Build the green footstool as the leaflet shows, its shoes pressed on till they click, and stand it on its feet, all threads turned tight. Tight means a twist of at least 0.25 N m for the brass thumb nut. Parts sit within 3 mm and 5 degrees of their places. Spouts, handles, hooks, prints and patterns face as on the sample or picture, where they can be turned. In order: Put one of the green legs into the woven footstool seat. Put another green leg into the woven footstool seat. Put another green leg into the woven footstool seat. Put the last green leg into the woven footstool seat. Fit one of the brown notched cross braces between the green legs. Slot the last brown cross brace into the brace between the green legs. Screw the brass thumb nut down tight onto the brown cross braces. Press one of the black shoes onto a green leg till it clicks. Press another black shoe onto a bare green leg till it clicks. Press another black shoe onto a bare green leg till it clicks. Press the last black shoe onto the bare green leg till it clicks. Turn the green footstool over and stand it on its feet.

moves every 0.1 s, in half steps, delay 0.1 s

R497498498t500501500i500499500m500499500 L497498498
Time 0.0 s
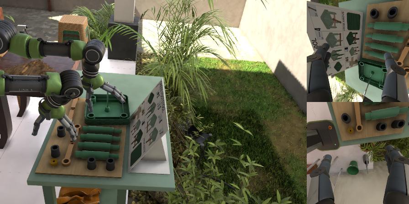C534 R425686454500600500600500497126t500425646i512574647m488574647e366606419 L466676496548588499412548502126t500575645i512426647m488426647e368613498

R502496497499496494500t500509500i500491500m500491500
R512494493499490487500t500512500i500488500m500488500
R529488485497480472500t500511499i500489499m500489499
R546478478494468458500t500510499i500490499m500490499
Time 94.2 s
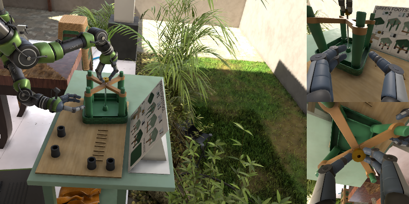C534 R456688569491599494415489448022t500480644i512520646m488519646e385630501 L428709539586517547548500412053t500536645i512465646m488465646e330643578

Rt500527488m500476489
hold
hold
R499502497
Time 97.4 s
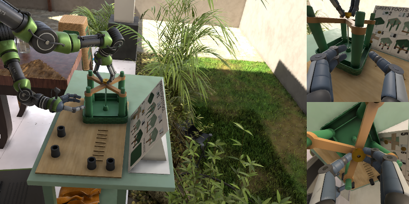C534 R456690568511599495592487463022t500480644i512519646m488519646e400617509 L428709539586517547548500412053t500536645i512465646m488465646e330643578

R500498500503652499500
R500498500504652498500
R501498498504652498500
R503498499504652498500
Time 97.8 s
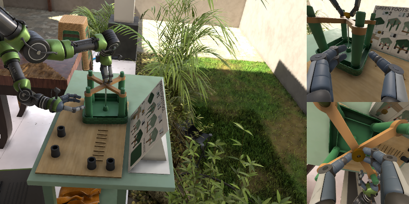C534 R456690568504599488537487408022t500480644i512520646m488519646e393624503 L428709539586517547548500412053t500536645i512465646m488465646e330643578

R503498499504648498500
R502498501504624498500
R502498501502592497500t500521492i500480492m500482493
R502498501502556497500t500507498i500493498m500494498
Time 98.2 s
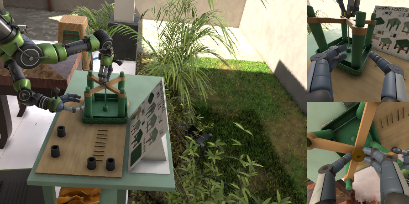C534 R456690568494599489462488408022t500480644i512520646m488519646e387629500 L428709539586517547548500412053t500536645i512465646m488465646e330643578

Rt500499500i500501500m500501500
R500498500t500498500i500502500m500502500
Rt500497500i500502500m500502500
R498498499t500496500i500503500m500503500
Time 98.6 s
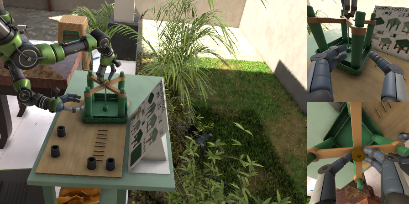C534 R456690568493599491441489420027t500478645i512522647m488522646e386629500 L428709539586517547548500412053t500536645i512465646m488465646e330643578

Rt500494501i500507500m500506500
Rt500495501i500507500m500507500
Rt500496500m500504500
Ri500501500
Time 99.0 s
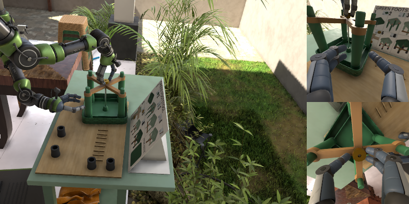C534 R456690569493599491441489420038t500473645i512528647m488527646e386630500 L428709539586517547548500412053t500536645i512465646m488465646e330643578

hold
Rt500499500
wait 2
R497496493501484498500 L503502502
R497494493501464498500 L512502508
R496494492501426498500 L523506515
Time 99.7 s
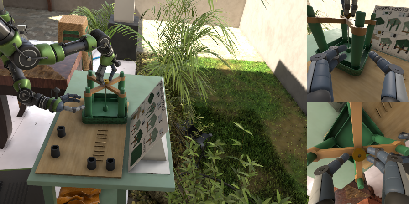C534 R456690569494599491442489419042t500470645i512530647m488529646e386630500 L429709539586517547548500412053t500536645i512465646m488465646e330643578

R496494495500392500500 L533506519
R495496497500366500500 L533506519
R497498498502354501500 L531506518t500496500i500504500m500504500
R497498501502350501500 L523504513t500495500i500505500m500505500
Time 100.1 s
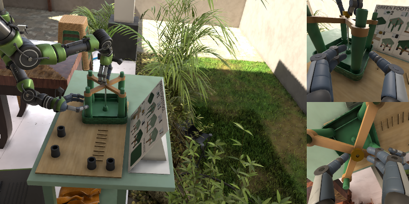C534 R456690568499599488485488402042t500470645i512530647m488529646e388629500 L433710542586517547548500412053t500536645i512465646m488465646e331643577

R496496499502348501500 L514502507t500495500i500505500m500505500
R496496499502348501500 Lt500495500i500505500m500505500
R495496497502348501500 Lt500495500i500505500m500505500
R495498497502348501500 Lt500495500i500505500m500505500
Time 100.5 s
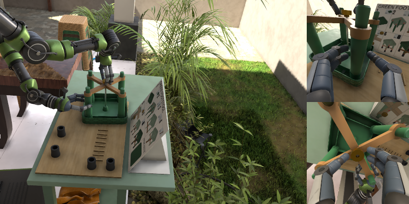C534 R456690568507599490560488421042t500470645i512530647m488529646e395623504 L436711544586517547548500412042t500530645i512471646m488471646e332643576

R495496497502348501500 Lt500495500i500505500m500505500
R496496495501348503500 Lt500495500i500505500m500505500
R496496495499348502500 Lt500501500i500505500m500505500
R496496495499348502500 Lt500494498i500504499m500504499
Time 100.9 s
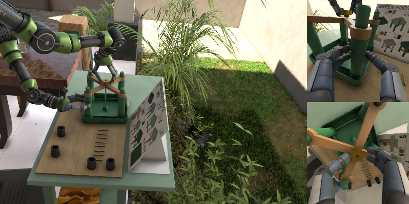C534 R456690568512599499599488488042t500470645i512530647m488529646e401615511 L436711544586517547548500412032t500525646i512476647m488476647e332643576

R496496495499348502500 Lt500482493i500513496m500512496
R496496495499348502500 Lt500471487i500521492m500520492
R494498494497348501500 Lt500469485i500523491m500523491
R496498492497348501500 Lt500470486i500524491
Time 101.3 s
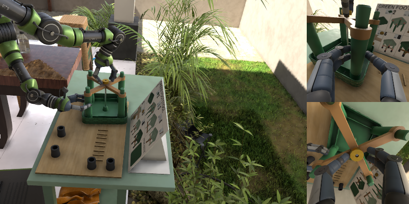C534 R456690568509599508577488563042t500470645i512530647m488529646e403609517 L436711544586517547548500412029t500523644i512477646m488478646e332643575

R497498493498348499500 Lm500524491
R499496494498348499500 Lt500471487
R499498494498348499500
R498496496497348498500
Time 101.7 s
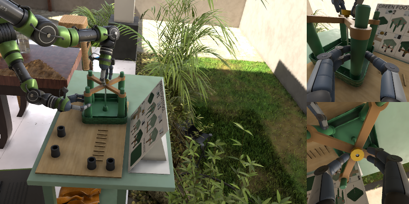C534 R456690568501599512508488599042t500470645i512530647m488529646e398613517 L436711544586517548548500412028t500523644i512477646m488478646e332643575

R499498494497348498500
R498498496497348498500
R498498496498348499500
R499498497499348497500
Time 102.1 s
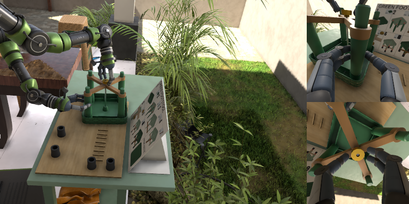C534 R456690568493599509434489574042t500470645i512530647m488529646e391621512 L436711544586517547548500412028t500523644i512477646m488478646e332643576

R499498497499348497500
R499498497499348497500
R499498497499352497500t500503500i500495499m500496500
R501500498502378497500t500504500
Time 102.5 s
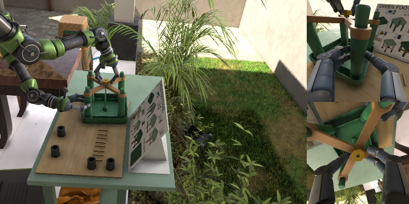C534 R456690568489599500401489503042t500470645i512530647m488529646e385628505 L436711544586517547548500412028t500523644i512477646m488478646e332643576

R501502498502408497500i500495500m500495500
R501504498502446497500t500504500i500496500m500496500
R499502497501472498500t500504500i500496500m500496500
Rt500504500i500495500m500496500
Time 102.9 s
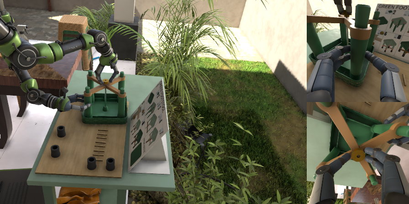C534 R456690568491599494415490449033t500474645i512524646m488524646e384630501 L436711544586517547548500412028t500523644i512477646m488478646e332643576

Rt500504500i500496500m500496500
Rt500499500i500501500m500499500
Rt500510496i500492497m500492497
R499500497500502500500t500522491i500483494m500483494
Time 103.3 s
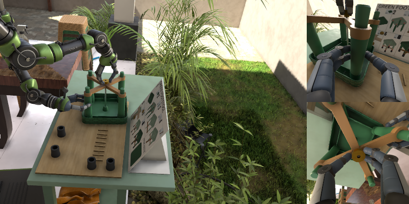C534 R456690568492600494417490445028t500477645i512522647m488522647e384630500 L436711544586517547548500412028t500523644i512477646m488478646e332643575

R499498497500516500500t500529485i500476490m500476490
R498498496500536500500t500527487
R498498496500572500500t500525489i500479492m500478492
R498498496502606501500t500519493i500484494m500483494
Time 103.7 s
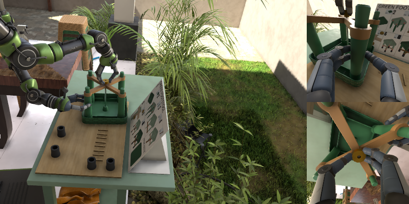C534 R457690568491599495412490454023t500480643i512520646m488521646e384630501 L436711544586517547548500412028t500523644i512477646m488478646e332643576

R498498496500632500500t500518493
R498498496501646498500t500521491i500482493m500481493
R499498497499650497500t500525489i500480492m500479492
R499498497499652497500t500527487i500477491m500477491
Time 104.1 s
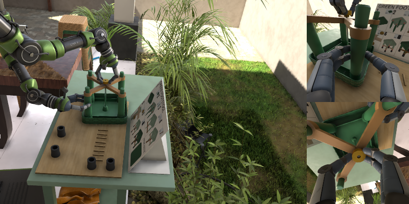C534 R456690567489599502402489518023t500480644i512520646m488520646e385628505 L436711544586517547548500412028t500523644i512477646m488478646e332643576

R499498497498652499500 L501498498
R498496499500652500500
R498496499500652500500
R498496499500652500500 Lt500472488i500525490m500524490
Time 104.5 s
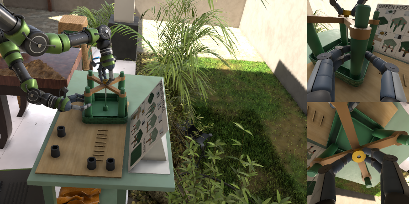C534 R456690568494599510445489583023t500480644i512520646m488520646e391621512 L436711545586517548548500412028t500523644i512477646m488477646e332643575

R498496499499652502500
R497496498499646502500
R498496496499622502500
R498496496499592502500t500521492i500483494m500482494 L496500495
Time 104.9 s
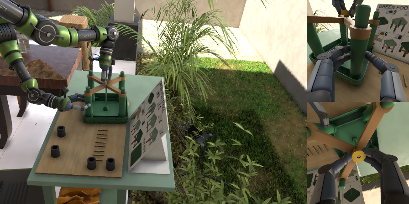C534 R456690568503599511520489597023t500480644i512519646m488520646e399612518 L437711545586517548548500412028t500523644i512477646m488477646e332643575

R498496496499556502500t500507497i500494498m500494498
R498496496502530501500t500499500i500501500m500501500
Rt500498500i500502500m500502500
Rt500498500i500503500m500503500 L495498497
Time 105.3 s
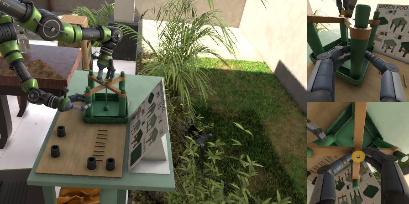C534 R457690568506599508550490586027t500477644i512520646m488521646e403607520 L437711545586517548548500412028t500523644i512477646m488477646e332643575

Rt500497500i500504500m500504500
Rt500494500i500507500m500506500
Rt500493501
Rt500496501
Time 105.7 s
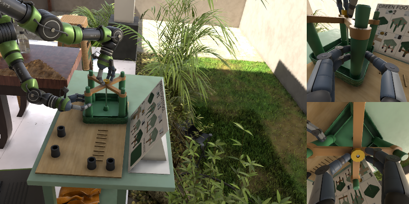C534 R457690568506599509551489586037t500472644i512526646m488526646e403607519 L437711545586517547548500412028t500523644i512477646m488477646e332643576

Rt500499501m500502500
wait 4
R493496493
hold
R493496493
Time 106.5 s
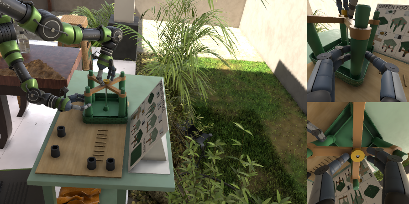C534 R457690568506599509551489586042t500470645i512529646m488529646e403607519 L437711545586517547548500412028t500523644i512477646m488477646e332643576

R494496494
hold
hold
hold
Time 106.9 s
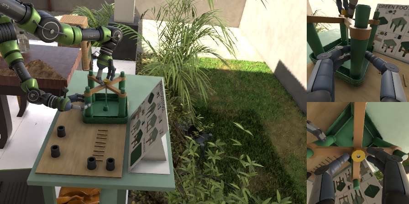C534 R456690568506599509551489586042t500470645i512529646m488529646e402608519 L437711545586517547548500412028t500523644i512477646m488477646e332643576

hold
Rt500504500i500497500m500496500
R495498497t500505500i500496500
Rt500505500m500496500
Rt500505500i500496500m500496500
Rt500505500i500496500m500496500
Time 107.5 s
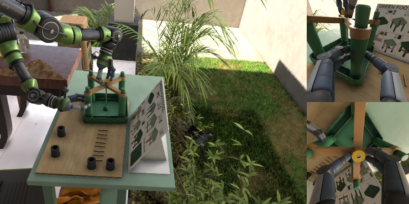C534 R456690568506599509551489586033t500475645i512525646m488525646e402608519 L437711545586517547548500412028t500523644i512477646m488477646e332643576

Rt500505500m500496500
Rt500499500i500496501m500496501 Lt500473489i500525489m500525489
Rt500499500m500501500
Ri500496501
Rt500508498i500497499m500495499
Rt500519493i500488496m500485496
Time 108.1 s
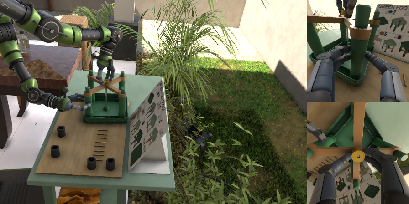C534 R456690568506599509551489586028t500476646i512520647m488523647e402608519 L437711545586517547548500412028t500523644i512478646m488478646e332643576

Rt500524490i500484493m500481494
Ri500484493
Ri500483494
Rm500482494
R496496495
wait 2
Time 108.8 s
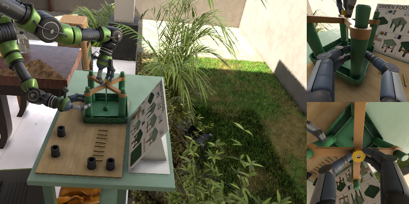C534 R456690568506599509551489586023t500480645i512519646m488520646e402608519 L437711545586517547548500412028t500523644i512478646m488478646e332643576

hold
R496496495500514500500
R495496497500534500500
R495496497500570500500
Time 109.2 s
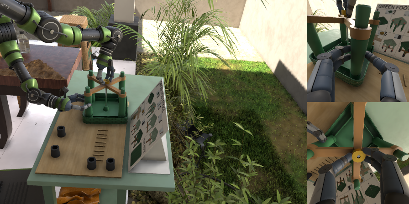C534 R456690568506599509553489584023t500480645i512519646m488520646e402608518 L437711545586517547548500412028t500523644i512478646m488478646e332643576

R496496499500602500500
R496496499500624500500
R496496499502634501500t500523490i500482493m500481493
R497496498502638501500t500526489i500480492m500479492
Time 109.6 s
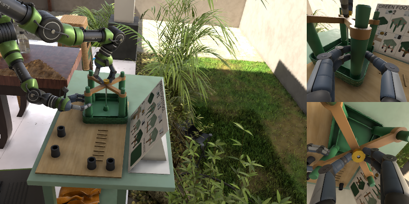C534 R456690568510599505587489547023t500480645i512519646m488520646e404608517 L437711545586517547548500412028t500523644i512478646m488478646e332643576

R497496498502640501500t500528486i500478490m500476490 L499500497
R498496499502640501500t500529485i500477489m500475489
R498496499502640501500i500477490
R498496499503640499500t500529486
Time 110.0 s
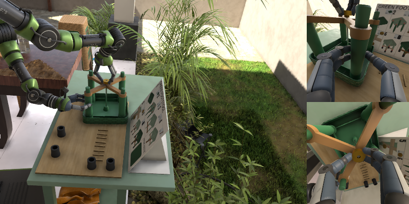C534 R456690568511599497597489477022t500480644i512519646m488520646e402614512 L437711545586517547548500412028t500523644i512478646m488478646e332643576

R498496499503640499500
R498496499503640499500
R498496499503640499500 L497500501
R500496500503640499500
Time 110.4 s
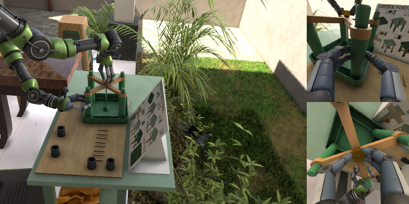C534 R456690568506599490556488418022t500480644i512519646m488520646e396622505 L437711545586517547548500412028t500523644i512478646m488478646e332643575

R500496500503640499500
R500496500504640498500
R500496500502636497500
R500496500502614497500
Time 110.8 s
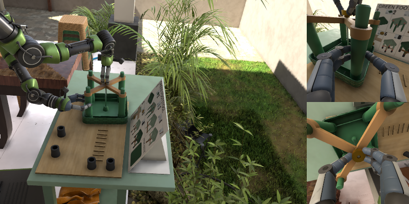C534 R457690568497599489485489402022t500480644i512519646m488520646e390627501 L437711545586517547548500412028t500523644i512478646m488478646e332643576

R500496500502588497500t500522491i500482493m500481493
R501496498502554497500t500508498i500494498m500493498
Rt500499500i500501500m500501500
Rt500498500i500502500m500502500
